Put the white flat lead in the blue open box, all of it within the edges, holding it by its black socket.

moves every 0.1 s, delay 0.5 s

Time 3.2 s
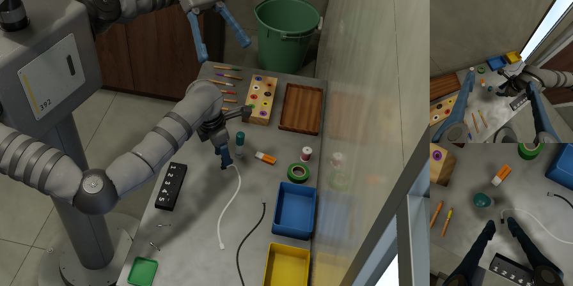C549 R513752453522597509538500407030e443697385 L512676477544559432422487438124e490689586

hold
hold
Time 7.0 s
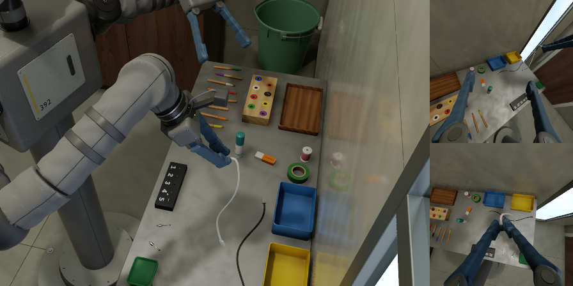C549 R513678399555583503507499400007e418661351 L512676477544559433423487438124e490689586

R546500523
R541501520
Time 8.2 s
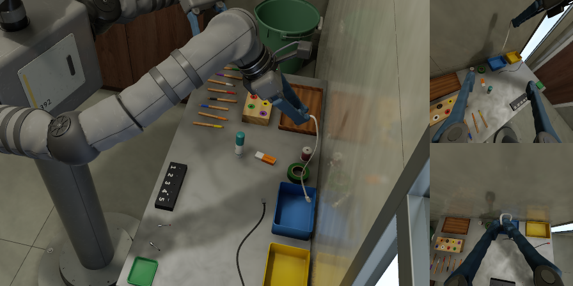C549 R552670418561579501501500400007e442653386 L512676477544559432423487438124e490689586

hold
hold
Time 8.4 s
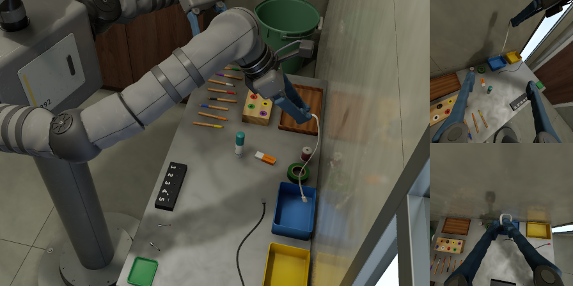C549 R552670418561579501501500400007e443653386 L512676477544559432422487438124e490689586

hold
hold
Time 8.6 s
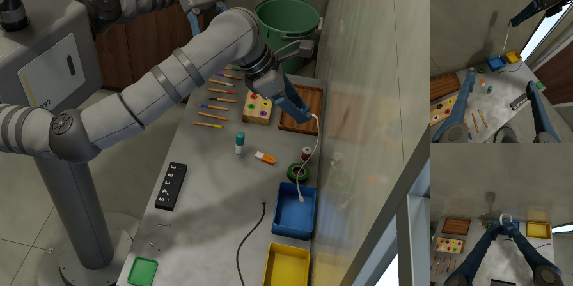C549 R552670418562579501501500400007e443653386 L512676477544559432422487438124e490689586

hold
hold
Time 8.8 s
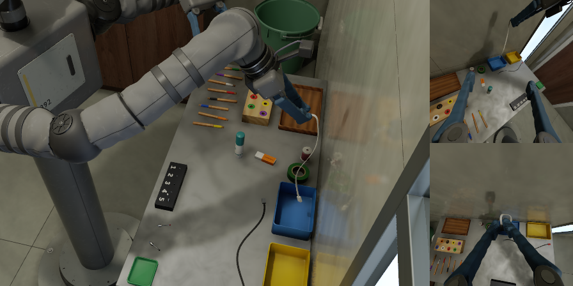C549 R552670418561579501501500400007e443653386 L512676477544559432422487438124e490689586

hold
hold
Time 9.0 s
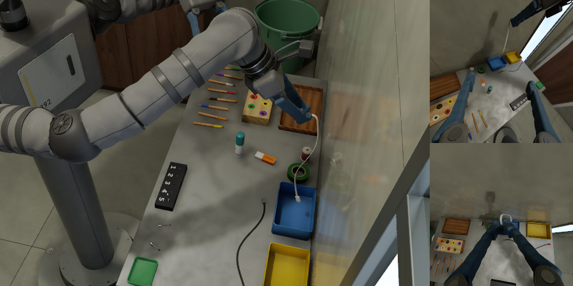C549 R552670418561579501501500400007e443653386 L512676477544559432422487438124e490689586

hold
hold
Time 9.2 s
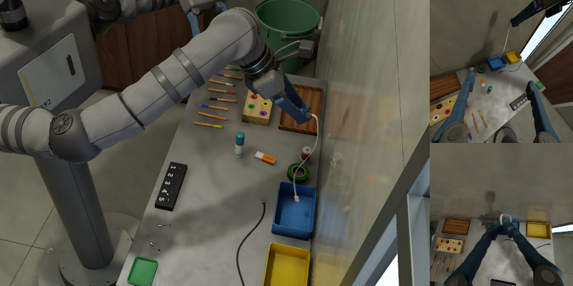C549 R552670418561579501501500400007e443653386 L512676477544559432422487438124e490689586

hold
hold
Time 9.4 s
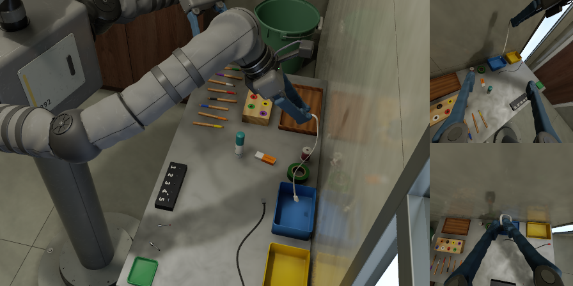C549 R552670418561579501501500400007e443653386 L512676477544559432422487438124e490689586

hold
R503508505
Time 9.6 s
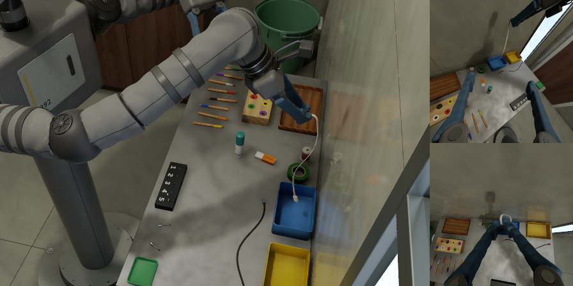C549 R552670418561579501501500400007e443653386 L512676477544559432422487438124e490689586

R506516511
R509523516
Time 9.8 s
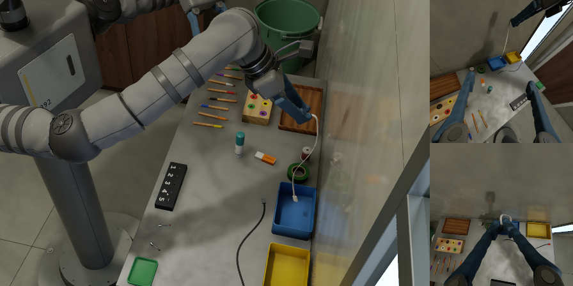C549 R552670418561579501501500400007e443653386 L512676477544559432422487438124e490689586

R510524517
R510524516
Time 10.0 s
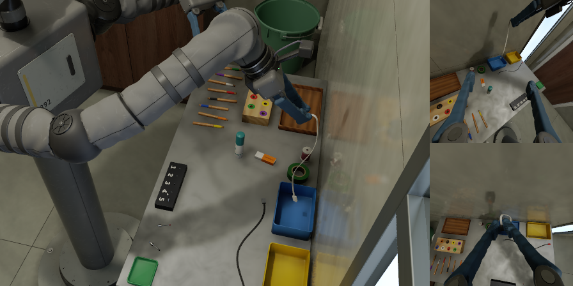C549 R552670418561579501501500400007e443653386 L512676477544559432422487438124e490689586

R509524517
R509525517
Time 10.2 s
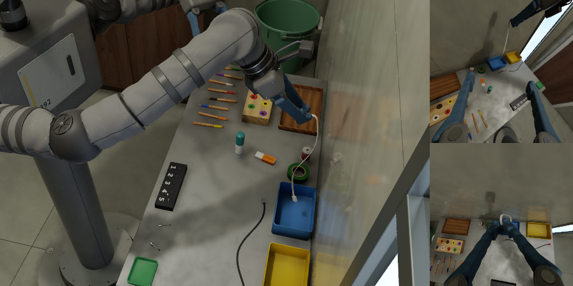C549 R553672419561579501501500400007e443654387 L512676477544559432422487438124e490689586

R509524517
R510524517
